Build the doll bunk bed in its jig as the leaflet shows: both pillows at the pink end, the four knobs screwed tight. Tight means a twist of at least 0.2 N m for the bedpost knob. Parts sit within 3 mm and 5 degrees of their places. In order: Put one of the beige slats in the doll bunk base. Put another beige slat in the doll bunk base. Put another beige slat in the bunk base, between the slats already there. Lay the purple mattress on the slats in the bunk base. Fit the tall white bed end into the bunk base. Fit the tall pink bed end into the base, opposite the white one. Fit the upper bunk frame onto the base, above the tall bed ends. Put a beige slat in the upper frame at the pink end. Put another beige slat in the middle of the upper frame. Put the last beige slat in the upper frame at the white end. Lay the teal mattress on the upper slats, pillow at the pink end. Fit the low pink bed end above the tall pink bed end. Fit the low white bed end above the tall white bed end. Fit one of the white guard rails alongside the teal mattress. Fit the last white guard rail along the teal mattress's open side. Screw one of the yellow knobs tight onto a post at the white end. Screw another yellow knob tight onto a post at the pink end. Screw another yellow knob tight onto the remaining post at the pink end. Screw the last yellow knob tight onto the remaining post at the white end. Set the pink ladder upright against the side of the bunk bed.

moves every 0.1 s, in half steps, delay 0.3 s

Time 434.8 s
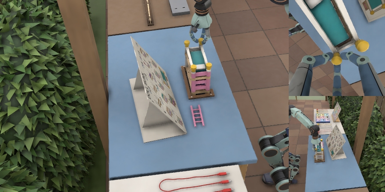C545 R544745579500600500467500594021t500481646i515509646m484510646e609655527

R503502500500618500500
R503502500498618501500
R503502500498616501500
R502502499500616500500
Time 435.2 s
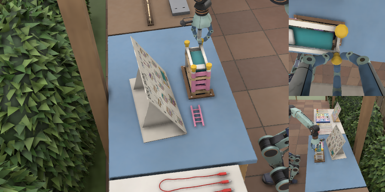C545 R544745579500600500552500586021t500481646i515509646m484510646e609655527

R502502499500618500500
R502502499500616500500
R502502499500606500500
R500502497500588500500
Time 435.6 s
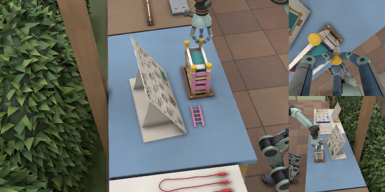C545 R545745579500600500599500515021t500481646i515509646m484510646e609655527

R500502497500552500500
Rm511489493
R500502500500502500500
hold
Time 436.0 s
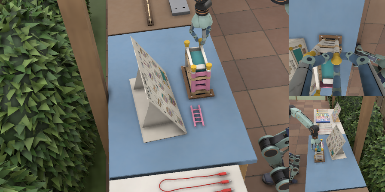C545 R545745579500600500589500455021t500481646i515509646m484509646e609655527

Rt500508497i490497496m508492496
R499500498500494500500t500503499i497499499m503497499
R499500498500484500500t500499500i501501500m499501500
R499502498500464500500t500497500i503501500m497502500
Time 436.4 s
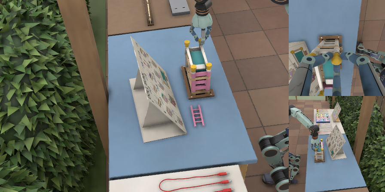C545 R545745579500600500589500454021t500481646i515509646m484509646e609655527

R500502500500440500500t500496500i503502500m497502500
R500500500502414499500i503501500
R500498500502394499500t500499500
R500498500500386500500i503501500
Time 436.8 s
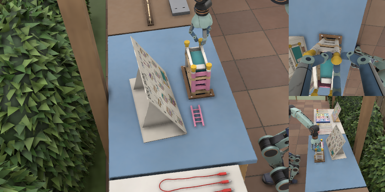C545 R545745579500600500598500478027t500477647i517510646m481511646e609655527

R500498500500384500500t500499500m499501500
R498498501500384500500t500499500i502501500
R498500501500384500500
R500500500500382500500
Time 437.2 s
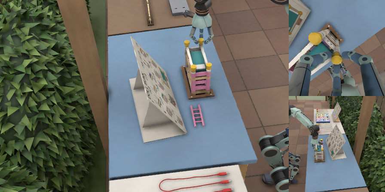C545 R545745579500600500582500557031t500476647i520511646m480512646e609654527

R500500500502382499500m499500500
R500500500502384499500
R500500500500382500500
R500500500499382498500
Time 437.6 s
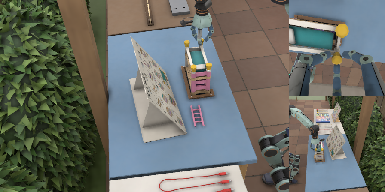C545 R545745579500600500509500600033t500475647i521512646m479512646e609655527

R500500500502384499500
R499500498502386499500
R499500498500384500500
R500500500499382498500
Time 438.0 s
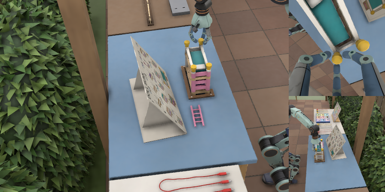C545 R545745579500600500429500571033t500475647i521512646m478512646e609655527

R501500502502384499500
R500500500502384499500
R499500498500384500500
R500500500500384500500
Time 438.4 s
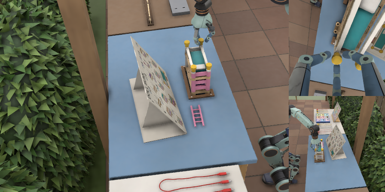C545 R545745579500600500400500491033t500475647i521512646m478512646e609655527

R500500500502384499500
R500500500502384499500
R500500500502382499500
R502500499500384500500
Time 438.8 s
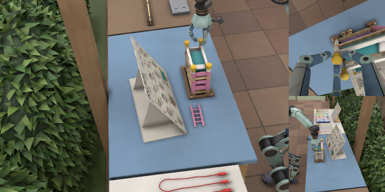C545 R544745579500600500443500418033t500475647i521512646m478512646e609654526

R502500499500386500500
R501500502502396499500
R501500502502414499500
R500500500500446500500
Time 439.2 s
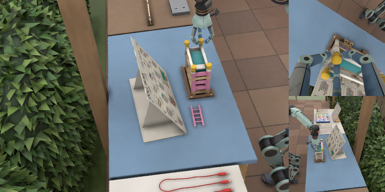C545 R545745578500600500526500403033t500475647i521512646m478512646e609654526

hold
hold
hold
R500500500500502500500t500505500i496498500m504498500
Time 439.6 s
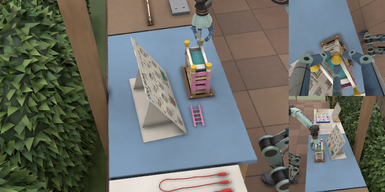C545 R545745579500600500563500422033t500475647i521512646m478512646e609654527

R500500500500504500500
R500500500500506500500t500505500i496498500m504498500
R500500500500506500500t500501500i496498500m504498500
R500500500500506500500i496498500m504498500
R500500500500510500500i496498500m501500500
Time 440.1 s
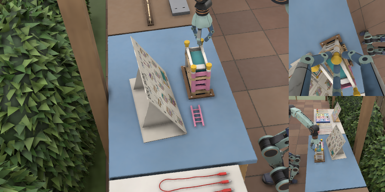C545 R545745579500600500561500421026t500479647i518510646m481511647e609654526

R500500500500528500500t500505498i497498498m504498498
R500502500500550500500t500509496i492495495m508495495
R499502498500580500500t500511495i489494493m512492493
R499500498500606500500t500508497i491496496m508492495
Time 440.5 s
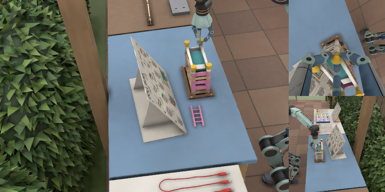C545 R545745579500600500555500417024t500479647i516509647m483510647e609654526

R500500500498616501500t500508497i490497496m508492496
R500502500498616501500t500509496i489496495m509491495
R500502500498618501500t500510496i487495494m511490494
R498502501500616500500t500511496m512489493
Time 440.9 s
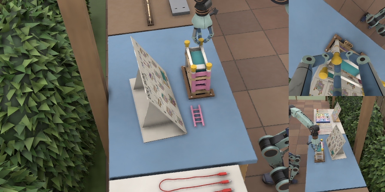C545 R545745578500600500494500400021t500481646i516508646m485511646e609654526

R498502501500616500500
R498502501498618501500
R500502503498620501500m511488493
R501502502498616501500
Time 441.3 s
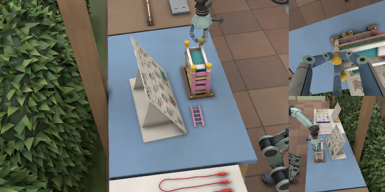C545 R545745578500600501420500440021t500481646i515508646m484511646e609655526

R501502502500616500500
R501502502500616500500
R501502502498616501500
R501502502498618501500
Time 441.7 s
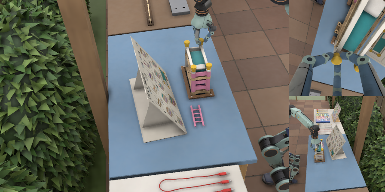C545 R544745578500600500403500524021t500482646i515509646m484511646e609655527

R501502502500620500500
R501502502500618500500i487495494m511487493
R503502500500616500500
R503502500498618501500
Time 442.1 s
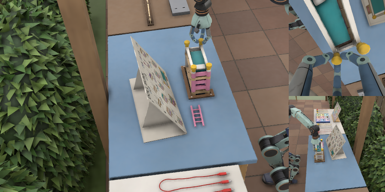C545 R544745579500600500457500590021t500481646i515508646m484511646e609655527

R503502500501616502500
R503502500500618500500
R502502499500618500500
R502502499500618500500
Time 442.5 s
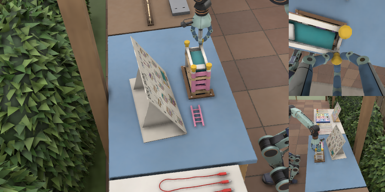C545 R544745579500600500531500595021t500481646i515509646m484510646e609655527

R503502498500618500500
R503502498500616500500
R500502497500606500500
R500502497500588500500i487496494m511487493
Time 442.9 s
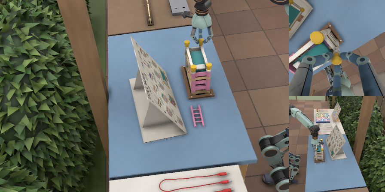C545 R544745579500600500593500537021t500481647i515508646m484510646e609655527

R500502497500550500500
R500502497500518500500
hold
hold
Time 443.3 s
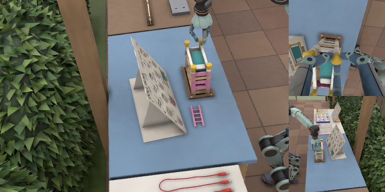C545 R545745579500600500590500457021t500481647i515508646m484510646e609655527

R499502498500494500500t500506498i493498497m505494497
R499502498500484500500t500501500i499500500m501500500
R500502497499464498500t500498500i502501500m498501500
R500502497499440498500t500496500i504502500m497502500
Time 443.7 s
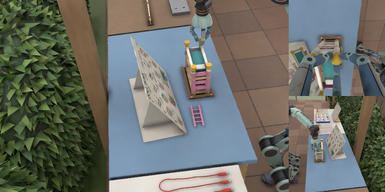C545 R545745579500600500589501454021t500481647i515509646m484509646e609655527

R499502498500412500500t500496500i504502500m496502500
R500498500500394500500t500497500m497502500
R500498500502388499500m499501500
R500498503500384500500i502501500m499500500
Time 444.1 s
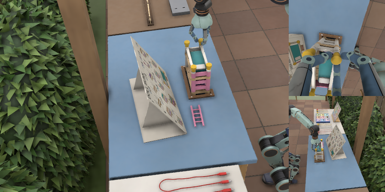C545 R545745579500600500598500478026t500478647i517510646m482510646e609655527

R498498501500384500500
R500500500500384500500m499500500
R500500500500384500500
R500500500502384499500i501500500
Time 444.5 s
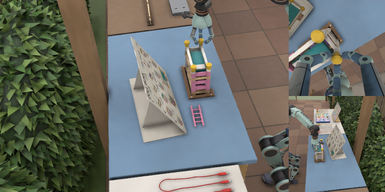C545 R545745579500600500575500566032t500475647i520512646m479512646e609655527

R500500500502382499500
R500500500500382500500
R498500501500382500500
R500500500500382500500
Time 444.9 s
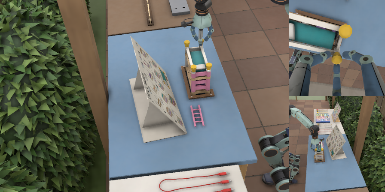C545 R545745579500600500510500600033t500475647i521512646m479512646e609655527

R499500498502384499500
R500500500502384499500
R500500500500384497500
R500500500500384497500
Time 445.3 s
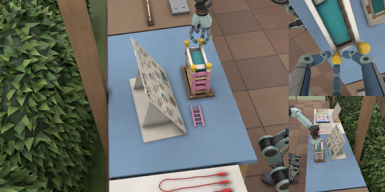C545 R545745579499600500422499563033t500475647i521512646m478512646e609655527

R499500498500382500500
R500500497500382500500
R502500499500386500500
R500500500502384499500
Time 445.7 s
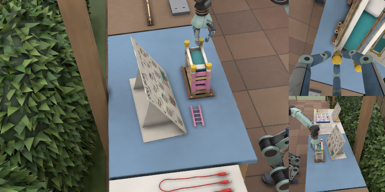C545 R544745579500600500402500480033t500475647i521512646m478512646e609655527

R501500502502384499500
R500500500500384500500
R500500500500384500500
R500500500502386499500
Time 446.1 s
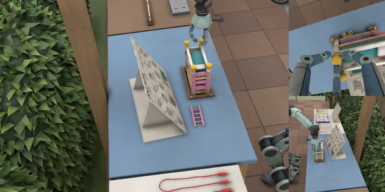C545 R545745578500600500452500412033t500475647i521512646m478512646e609655526

R500500500502396499500
R500500500500412500500
R500500500500448500500
hold
